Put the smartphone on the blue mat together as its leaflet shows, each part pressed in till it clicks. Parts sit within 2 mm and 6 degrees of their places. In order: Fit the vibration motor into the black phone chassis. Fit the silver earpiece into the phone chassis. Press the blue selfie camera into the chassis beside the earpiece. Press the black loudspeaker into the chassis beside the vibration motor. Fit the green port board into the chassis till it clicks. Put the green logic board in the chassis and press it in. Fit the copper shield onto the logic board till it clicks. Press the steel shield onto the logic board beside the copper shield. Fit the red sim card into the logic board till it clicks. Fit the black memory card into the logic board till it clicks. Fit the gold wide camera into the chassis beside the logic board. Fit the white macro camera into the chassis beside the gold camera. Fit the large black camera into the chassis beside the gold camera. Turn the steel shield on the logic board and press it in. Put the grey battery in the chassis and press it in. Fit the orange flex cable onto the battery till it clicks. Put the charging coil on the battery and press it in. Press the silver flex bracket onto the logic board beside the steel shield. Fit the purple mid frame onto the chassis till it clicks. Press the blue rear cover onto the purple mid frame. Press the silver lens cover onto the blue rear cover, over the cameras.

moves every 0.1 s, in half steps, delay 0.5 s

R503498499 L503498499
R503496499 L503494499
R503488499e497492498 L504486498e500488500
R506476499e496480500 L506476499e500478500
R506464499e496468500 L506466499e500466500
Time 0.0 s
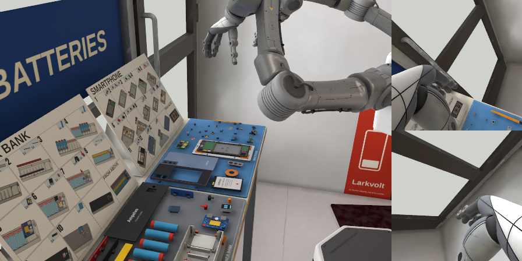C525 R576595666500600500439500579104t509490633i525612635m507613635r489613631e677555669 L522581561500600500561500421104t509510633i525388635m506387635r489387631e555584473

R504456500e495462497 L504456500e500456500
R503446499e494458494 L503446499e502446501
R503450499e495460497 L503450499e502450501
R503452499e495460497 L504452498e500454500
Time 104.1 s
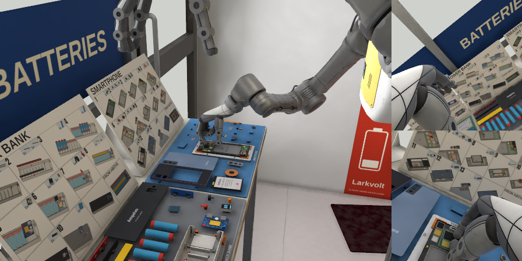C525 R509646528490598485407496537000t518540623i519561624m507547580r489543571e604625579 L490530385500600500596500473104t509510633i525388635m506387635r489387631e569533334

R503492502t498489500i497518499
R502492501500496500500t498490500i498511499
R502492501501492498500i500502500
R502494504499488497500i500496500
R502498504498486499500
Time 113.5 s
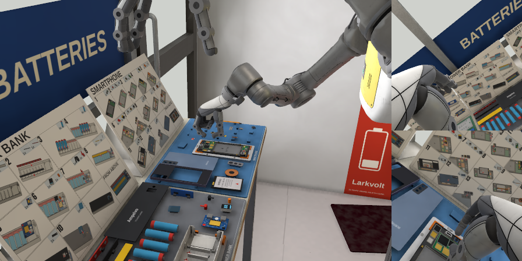C525 R509639528499600499403499524013t516530626i518572628m506546587r489543572e595619581 L490530385500600500596500473104t509510633i525388635m506387635r489387631e569533334

Ri503503499m501508499
Ri501503499
Rt500502500i500499500m500497500
Rt501506501i500497500m500490500
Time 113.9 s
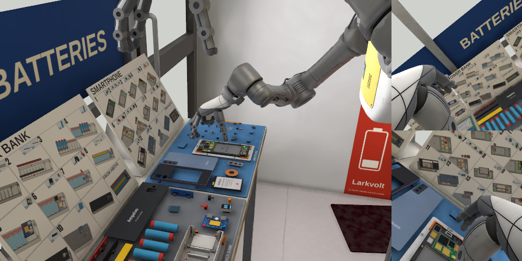C525 R509639528499600499403499524092t510496635i522609636m505601636r489543572e595619581 L490530385500600500596500473104t509510633i525388635m506387635r489387631e569533334

Rt501509500i500494499m500488500
Rt502510500i501494499m500489500
Rt502510500m500490500
R503500502t502510500i500495499m500489500
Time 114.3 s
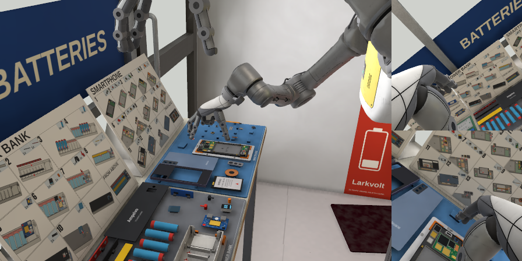C525 R509639528499600499403499524104t509490633i525610636m506612635r489543572e595619581 L490530385500600500596500473104t509510633i525388635m506387635r489387631e569533334

Rt502511500i500493500m500489500
Rt502511500i500491500m500489500
Rt502511500i500490500m500489500
Rt502510500i500489500m501489500
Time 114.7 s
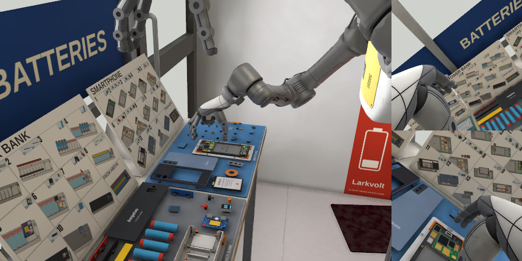C525 R509639528499600499403499524079t511503634i526601636m506596635r489543572e595619581 L490530385500600500596500473104t509510633i525388635m506387635r489387631e569533334

R502500501t501509500i500489500m501489500
Rt501509500i500489500m500489500
Rt501509501i500489500m500489500
Rt501509501i500489500m500495500
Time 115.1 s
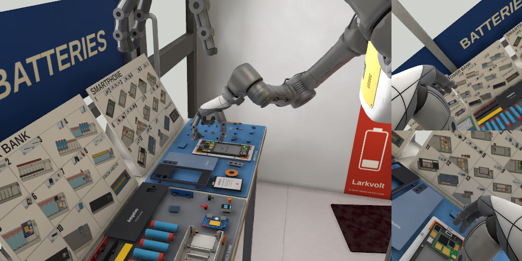C525 R509639528499600499403499524055t513516634i526591636m506582635r489543572e595619581 L490530385500600500596500473104t509510633i525388635m506387635r489387631e569533334

R502500501t502509500i500489500m500495500
Rt501505500i500494500
R503500502t501505500i500494500
R503500502t500504499i500498499m500498499r500500499
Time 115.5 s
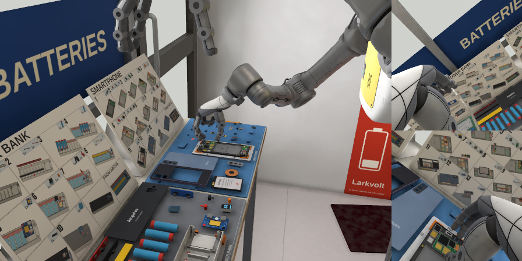C525 R509640528499600499403499524030t515527634i526577636m507568635r489543572e595619581 L490530385500600500596500473104t509510633i525388635m506387635r489387631e569533334

Rt500501500i500498500m500500499r500500499
R503500499t500501500i500498500m500501500r500500499
R503502499r500500501
Rm500500501r500500501
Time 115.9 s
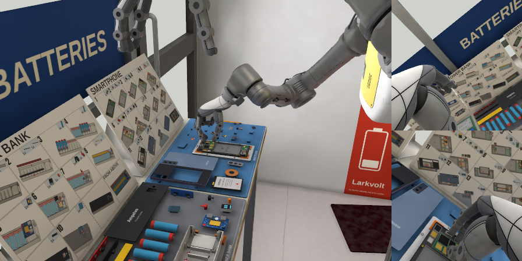C525 R509640528499600499403499524015t516534635i526567636m507564636r489543572e595619581 L490530385500600500596500473104t509510633i525388635m506387635r489387631e569533334

hold
R503500502
hold
R502502501
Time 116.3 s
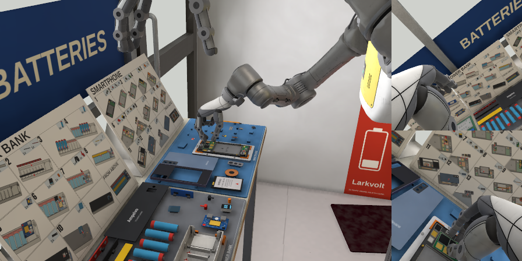C525 R509640528499600499403499524011t516537635i526564636m507564635r489543571e595619581 L490530385500600500596500473104t509510633i525388635m506387635r489387631e569533334

hold
R502502501
hold
R503502502
hold
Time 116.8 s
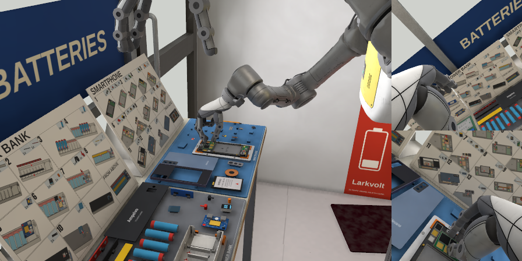C525 R509641528499600499403499524010t516537635i526563636m507564636r489543572e596619581 L490530385500600500596500473104t509510633i525388635m506387635r489387631e569533334

R502502501
hold
R502502501
hold
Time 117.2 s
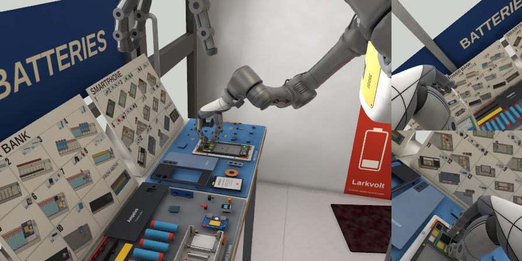C525 R509641528499600499403499524010t516537635i526563636m507564636r489543572e596620581 L490530385500600500596500473104t509510633i525388635m506387635r489387631e569533334

R503504502
R503506502
R502506501
R502504501
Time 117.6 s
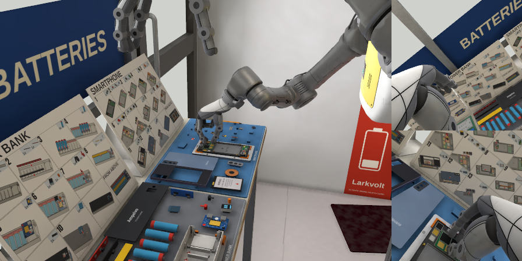C525 R509642528499600499403499524010t516537635i526563636m507564636r489543572e596620581 L490530385500600500596500473104t509510633i525388635m506387635r489387631e569533334

hold
hold
R502502501500502500500
R502502501500506500500
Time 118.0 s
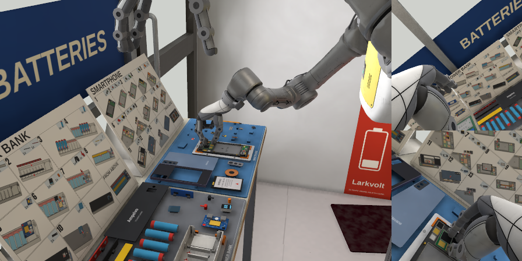C525 R509643528499600499403499524010t516537635i526563636m507564636r489543572e597620581 L490530385500600500596500473104t509510633i525388635m506387635r489387631e569533334

R503502502500508500500m500501500
R503502499500508500500
R503502499500508500500
R503502499500506500500
hold
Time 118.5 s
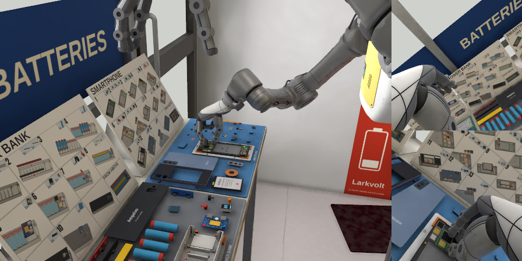C525 R509643528499600499403499524010t516537635i526563636m507563636r489543572e597620581 L490530385500600500596500473104t509510633i525388635m506387635r489387631e569533334

hold
Ri500501500
hold
hold
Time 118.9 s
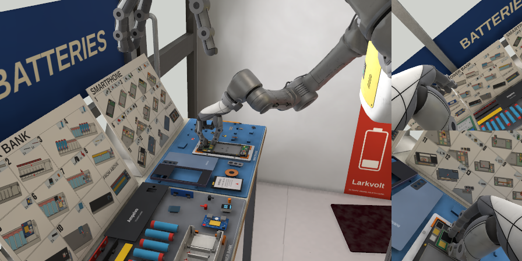C525 R509644528499600499405499530010t516538634i526563636m507564635r489543572e596621578 L490530385500600500596500473104t509510633i525388635m506387635r489387631e569533334

R502498501t499496500i500503500m500503500
R503494502497500501500t499496499m500503499
R502488504492500505500m500503499
R505482508487498506500t500499500m500501500
R508480510481496507500
R507482512480496509500
R505488508486498507500m500499500
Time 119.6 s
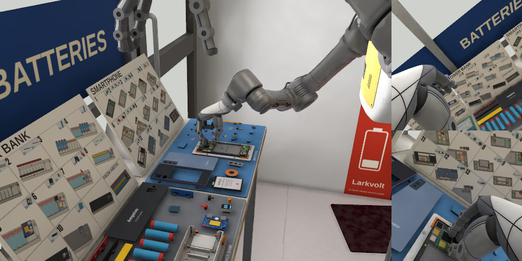C525 R509643528499600498405500531015t516535634i526565635m507566635r489543572e596621578 L490530385500600500596500473104t509510633i525388635m506387635r489387631e569533334

hold
hold
hold
hold
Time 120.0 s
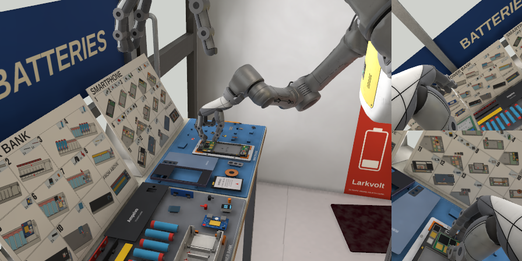C525 R510640529495599488404499529017t516534634i526566636m507567635r489543572e600622581 L490530385500600500596500473104t509510633i525388635m506387635r489387631e569533334

hold
Rt500499500i500502500
Rt498490502i499514503m499494496
Rt496474502i498530503m499481474
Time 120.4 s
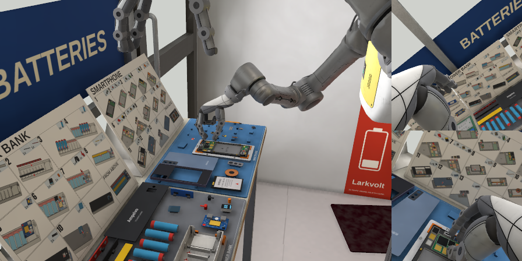C525 R510639529493598484404498529016t516534634i526566636m507567635r489543572e603622582 L490530385500600500596500473104t509510633i525388635m506387635r489387631e569533334

Rt494463500i495537500m499479455
Rt495466497i492531496m501489456
Rm501499471
Ri496507497
Ri498502499
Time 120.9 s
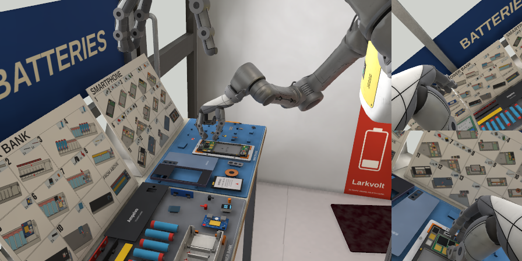C525 R510639530493598484404498529024t515529635i525575638m506563632r489543572e603622582 L490530385500600500596500473104t509510633i525388635m506387635r489387631e569533334

hold
Rt500504500i499498500
R502500501t501508500i500494500
Rt502510500i500492500
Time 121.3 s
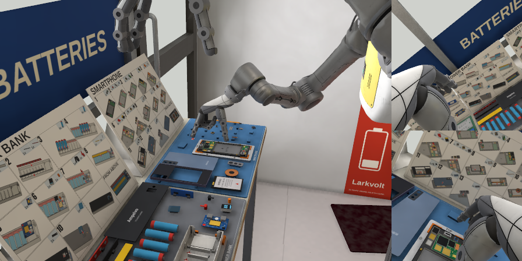C525 R510639529493598484404498529069t509493634i518610635m506546585r489543572e603622582 L490530385500600500596500473104t509510633i525388635m506387635r489387631e569533334

Rt502510500i500493499
Rt502510499i500493499
R502500501t502511496i500491497
Rt503511492i500490493
